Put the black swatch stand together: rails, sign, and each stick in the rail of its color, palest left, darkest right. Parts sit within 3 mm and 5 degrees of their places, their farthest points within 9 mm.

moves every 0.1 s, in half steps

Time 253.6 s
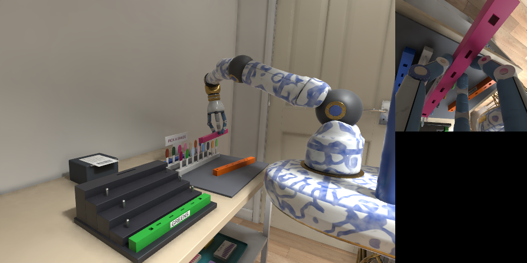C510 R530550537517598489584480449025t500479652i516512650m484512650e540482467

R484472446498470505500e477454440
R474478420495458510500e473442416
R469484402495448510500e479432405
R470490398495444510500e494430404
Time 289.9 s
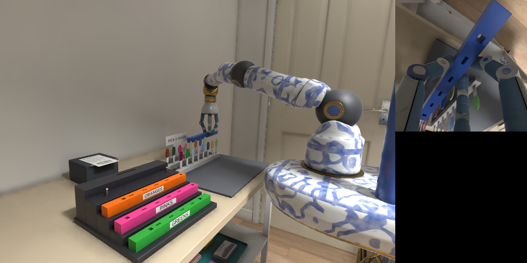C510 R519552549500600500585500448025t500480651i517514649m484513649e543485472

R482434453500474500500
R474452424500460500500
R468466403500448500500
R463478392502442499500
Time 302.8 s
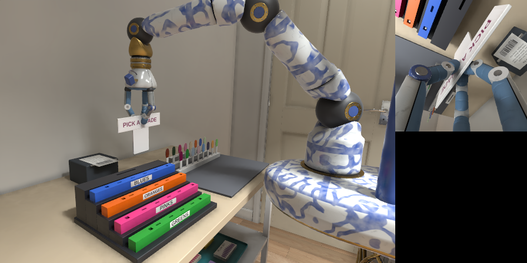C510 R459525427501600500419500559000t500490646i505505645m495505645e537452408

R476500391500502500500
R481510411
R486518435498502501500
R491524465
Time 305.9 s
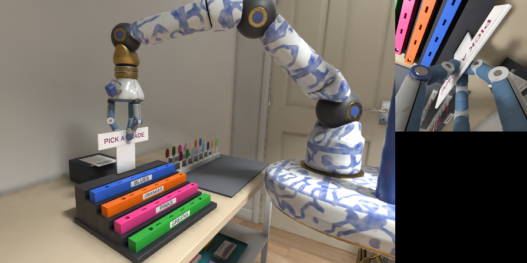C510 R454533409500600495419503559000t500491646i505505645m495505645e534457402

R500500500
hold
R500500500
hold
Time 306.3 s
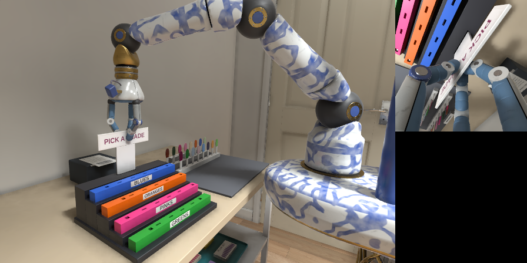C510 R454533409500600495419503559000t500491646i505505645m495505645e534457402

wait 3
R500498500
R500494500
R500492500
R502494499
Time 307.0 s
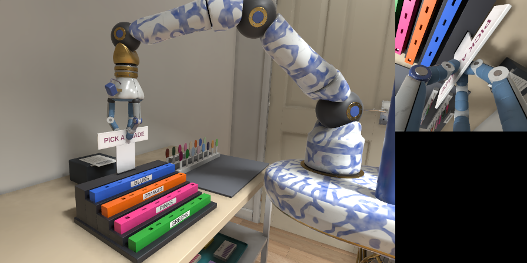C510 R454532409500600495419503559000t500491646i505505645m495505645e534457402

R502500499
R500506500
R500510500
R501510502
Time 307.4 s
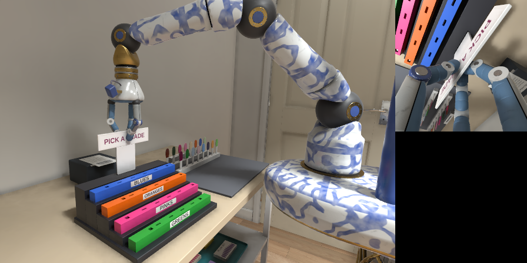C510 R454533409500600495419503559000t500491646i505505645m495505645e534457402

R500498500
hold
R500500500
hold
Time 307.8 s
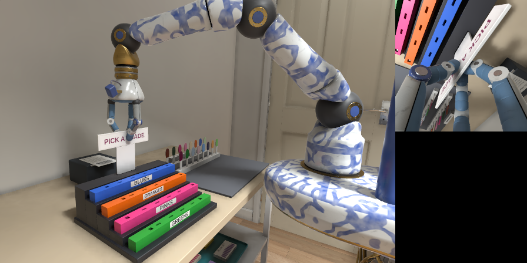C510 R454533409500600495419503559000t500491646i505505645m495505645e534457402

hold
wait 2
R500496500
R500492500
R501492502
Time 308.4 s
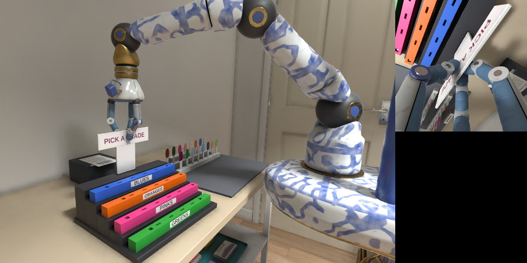C510 R454532409500600495419503559000t500491646i505505645m495505645e534457402

R503494501
R502500499
R500506500
R500510500
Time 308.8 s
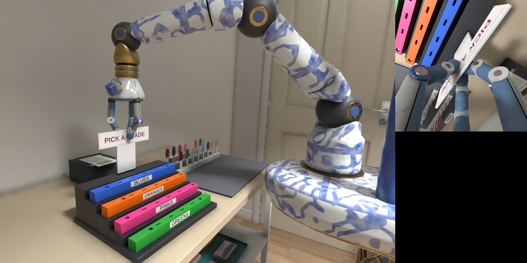C510 R454532409500600495419503559000t500491646i505505645m495505645e534457402

R500512500
R500512500
R500512500
R500510500
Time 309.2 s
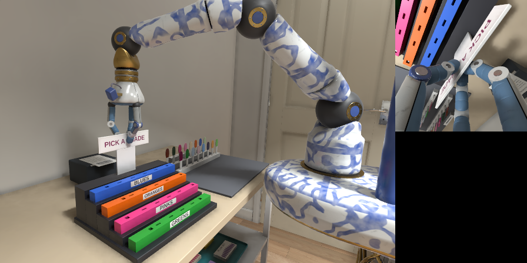C510 R454535409500600495419503559000t500491646i505505645m495505645e533457401

R500510500498500501500
R501510502
R501512502
R500510500
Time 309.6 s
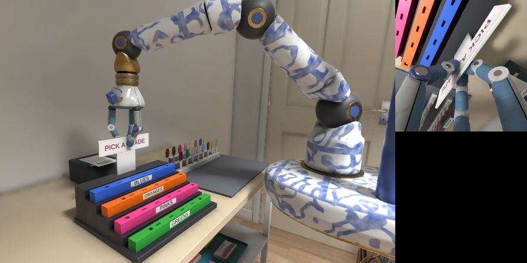C510 R454538409500600494419503559000t500491646i505505645m495505645e533458402

hold
R500500500
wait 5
R500498500
Rt500515491i484489488m516489488
Rt500512494i488491492m512491492
R501498502t500509495i491493494m509493494
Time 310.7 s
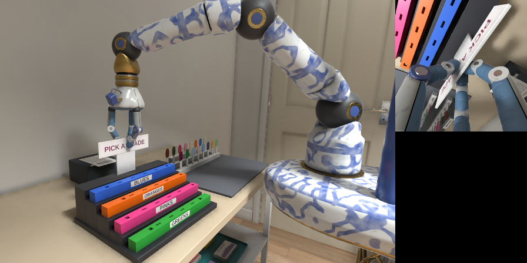C510 R454538409500600494419503559001t500490646i505505645m494505645e533458402

Rt500507497i494494496m507494496
Rt500506497i495495497m505495497
Rt500505498i497497498m504497498
R500498500t500502499i499499499m502499499
Rt500500499i500500499m500500499
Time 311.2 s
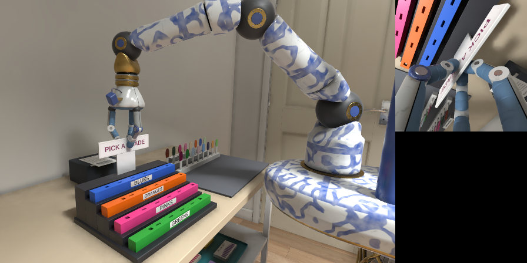C510 R454538409500600494419503559003t500489647i507506646m494506646e533458402

R500498500t500499499i501500499m499500499
R500496500t500499500i501501500m498501500
R500486500t500498500i502501500m498501500
R500472500t500495500i505503500m494503500
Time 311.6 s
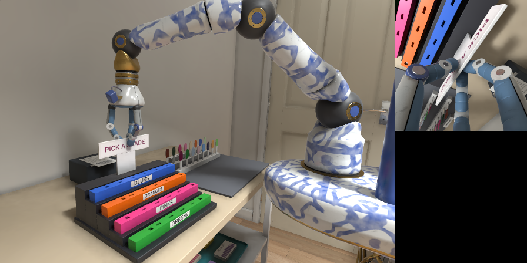C510 R454536409500600494419503559007t500486647i508507645m492507646e533457402

R503460501t500489500i511505501m489505501
R505454507t500489500i513506501m487506501
R513462529t500492500
R522474554
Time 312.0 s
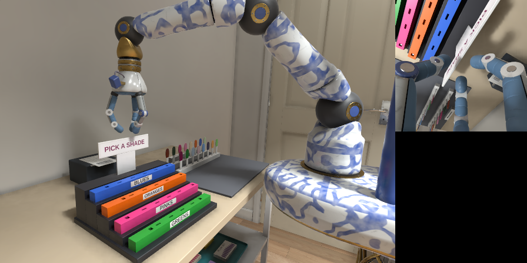C510 R456528413499600494419503559033t500475647i520512646m479512646e536455403

R536488583502498499500
R544496605
R551502618i501500500
R552506619502500499500
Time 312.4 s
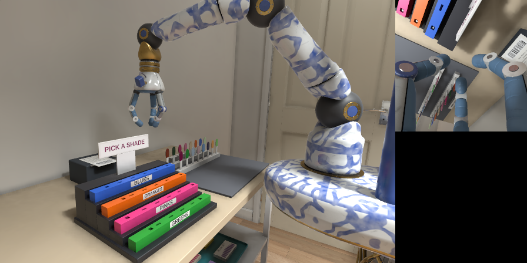C510 R466527435500600494419503558035t500474647i522513646m478513646e541448411

R551510618504498499500
R551512618
R552514619e510494537
R552514619503500501500
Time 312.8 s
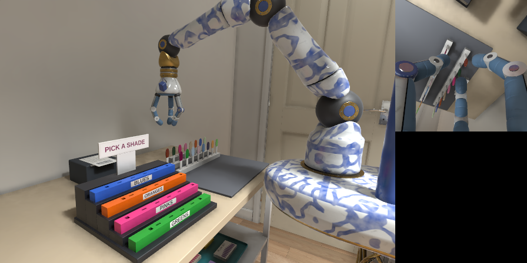C510 R478530459500600496418502558035t500474647i522513646m478513646e545446420

R549516618504498500500
R551516618
R551518618
R550518616502500499500
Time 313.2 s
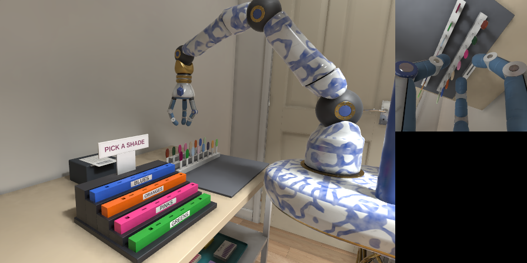C510 R490533484500600497418502557035t500474647i522513646m478513646e546447430

R548518616504498499500
R551520618
R551522618
R550526616503500501500
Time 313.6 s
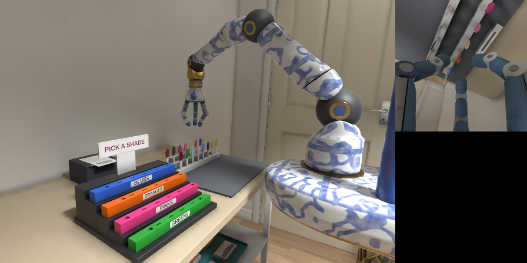C510 R502538508501600498417502556035t500474647i522513646m478513646e546452443

R548532615504498500500e496540563
R547538608e498546563
R537546586503500501500
R528548562503500501500
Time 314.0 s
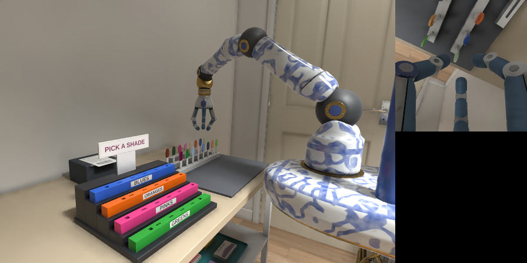C510 R511547528500600499417501556035t500474647i522513646m478513646e546461457

R512542532
R504534509
R500520500
hold
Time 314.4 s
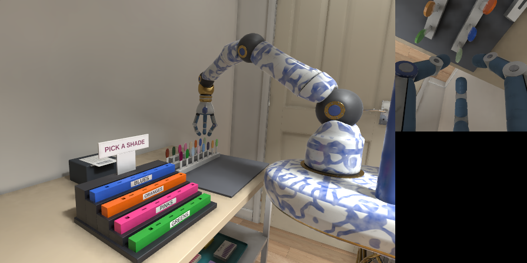C510 R512553531500600500417500555035t500474647i522513646m478513646e546465461

hold
hold
R501512497t500505500i497498500m504498500
R501526497
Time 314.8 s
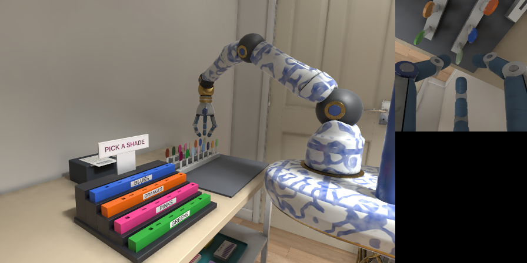C510 R512554530500600500417500555032t500477647i521512646m479512647e546465461

R499534498t500505500i496498500m504497500
R499532498t500505500i496498500m504497500
R502524499t500505500m504497500
R500516500t500505500i496498500m504498500
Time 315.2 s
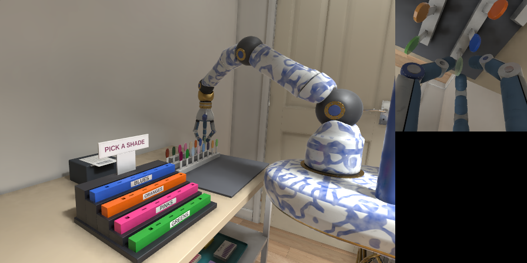C510 R513560530500600500417500555021t500483647i517510646m484509647e545467462

Rt500505500i496498500m504498500
Rt500505500i496498500m504498500
Rt500505500i496498500m504498500
Rt500505500i496498500m505497500
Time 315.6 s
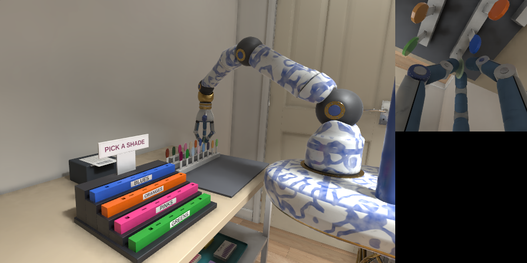C510 R512561530500600500417500555010t500489647i513508646m488507647e545468462

Rt500505500i496498500m505497500
Rt500501500i496497500m505497500
Rt500502499i499499499m502498499
R502498499t500509495i491494494m510493493
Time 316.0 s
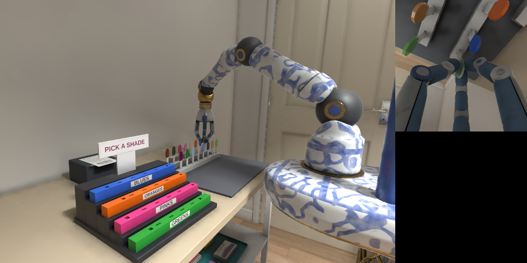C510 R512561530500600500417500555006t500490647i510507647m491506647e545468462

R502488499t500516490i484489488m517489486
R500470500t500520488i479487485m521486483
R500446500i483488487m518486485
R500426500i484488488m517486486
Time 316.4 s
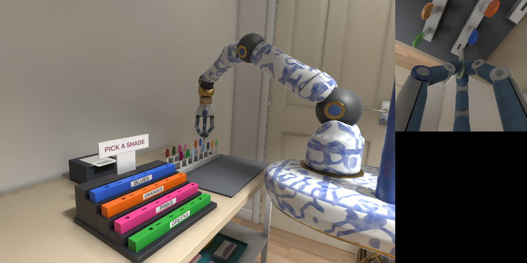C510 R512553530500600500417500555000t500492646i506505644m495505645e546465461

R500418496i485488488
R498420488m517485486
R495434464
R490450435t500519488i486487488
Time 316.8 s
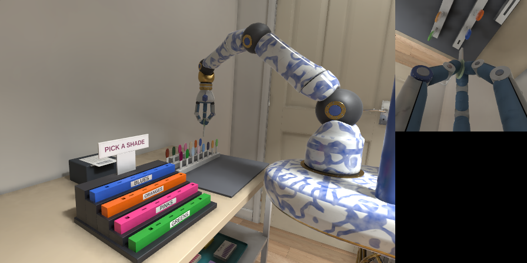C510 R511538525500600500417500555000t500492646i506505644m495505645e549458456

R484466406e505448428
R480478386499502498500
R480488375t500519489i486487489m516484486
R480494373
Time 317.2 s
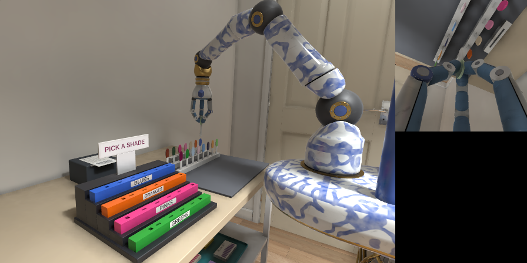C510 R507534501500600501417500556000t500492646i506505644m495505645e551447440

R480500373497502499500
R480504373497502497500
R480506375t500519488i487486489m515484486
R480506375
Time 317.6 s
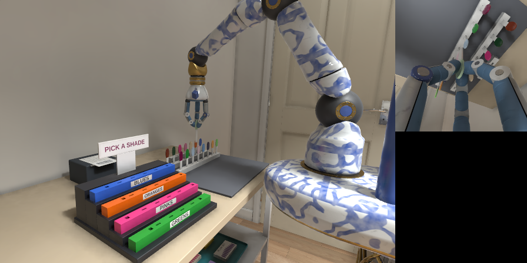C510 R501535475501600500418501557000t500492646i506505644m495504645e555440426

R480508373497502499500
R480508373
R480510375497502499500i488486490m514483487
R480510375
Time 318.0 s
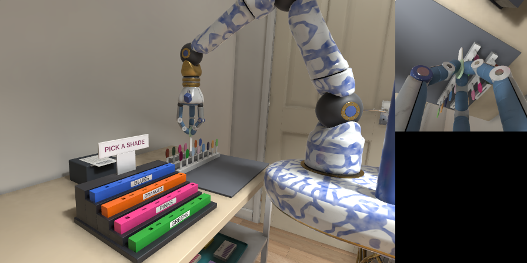C510 R496537448502600500419502558000t500491646i506505644m494504645e559436416

R479512376497500499500e500500455
R480512375497502499500
R480514375497502499500t500520487i489487490
R480514375
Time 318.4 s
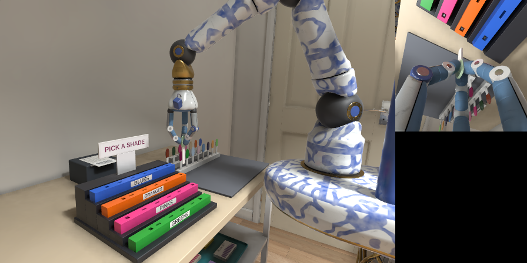C510 R491539422503600499419503559000t500491646i506505644m494504645e559437407

R480514375497500499500
R480516375497502499500
R481516377497502499500t500521487i490486491m513483488
R481518377
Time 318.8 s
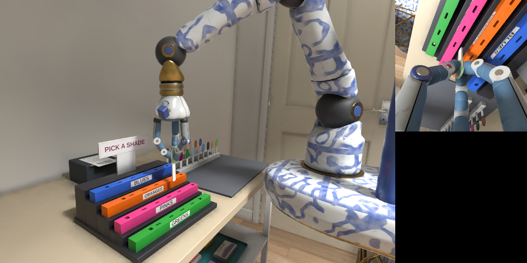C510 R485543396504600498420504560000t500491646i506505644m494504645e555440398

R481522377
R481526381497502499500
R484528401
R489530425
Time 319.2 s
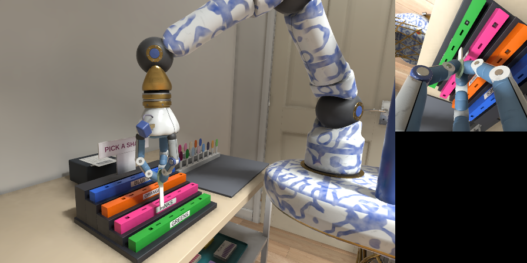C510 R481549373505600498420505560000t500491646i506504644m495504645e549446388

R494530457t500521486i491486491m512482487e489522472
R498526484
R499514496
hold
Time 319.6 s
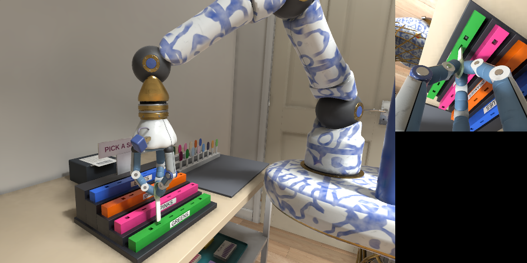C510 R480553369504600497420505560000t500491646i506504644m494504645e547450384

Ri492487492m511482488
R501500502
hold
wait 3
R502502499
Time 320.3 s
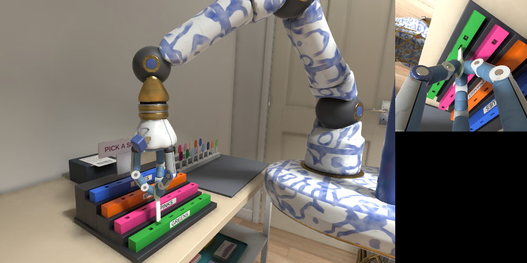C510 R480553369504600497420505560000t500491646i506504644m494504645e547450384

R502508499t500522486i493486493m510482489
R500510500
R500512500
R500510500
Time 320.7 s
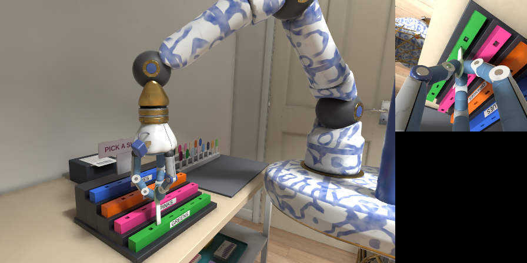C510 R480555369504600497420505560000t500491646i506504644m494504645e546451384

R500510500
R502510499501498504500
R504510499502494506500
R506510498502494506500
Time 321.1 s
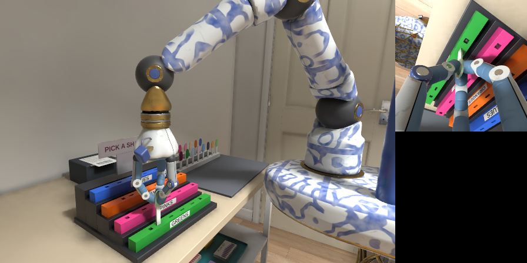C510 R481558369502600498419502558000t500491646i506504644m494504645e547451383

R502510499
R500508500
hold
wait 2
Rt500523485i494485493m510483489
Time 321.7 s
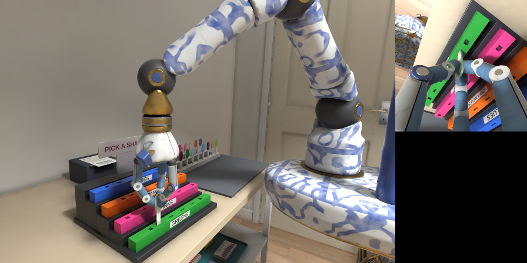C510 R481559369501600499418501558000t500491646i506504644m494504645e547451383

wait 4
R500498500t500516491i494493496m509491494
Rt500504498i499498499m502497499
Rt500499500i501500500m499500500
Rt500498500i501500500m499500500
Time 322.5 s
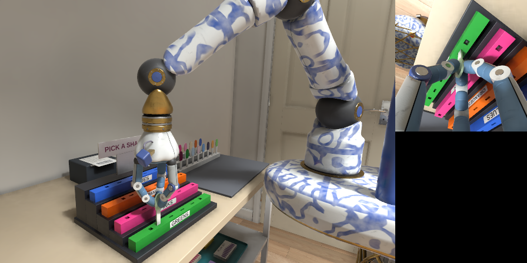C510 R481559369501600499418501558003t500489647i507505645m494505646e547451383

Rt500499499i502500499m498500499
R500496500t500498499i502501499m498501499
R500486500t500493500i507503501m492504500
R501474502t500486500i514507502m486507501
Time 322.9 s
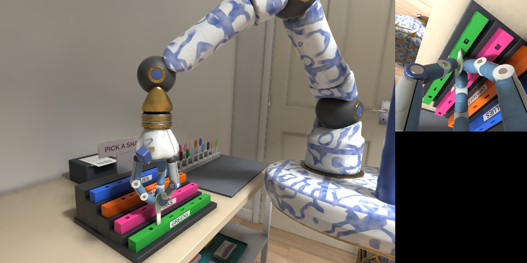C510 R481557369501600499418501558012t500484646i511507645m489507645e547450383

R501462502m487507501
R503454507m491505501
R506458528t500498500
R514468554
